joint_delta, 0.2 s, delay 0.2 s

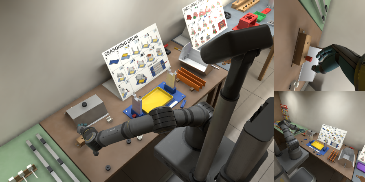R joints -81 54 -33 84 -50 46 51, 473 329 78, 39 -69 -62, 87 49 0, 26, tips 13 20 105, 20 58 105, 5 59 106. Torso joints 519. Base. Camera -234 685 1116, 50 -48 -72, -70 -71 -1

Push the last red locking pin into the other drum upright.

R505537505487500484524502t500499500i500501501m500501500 B500500500
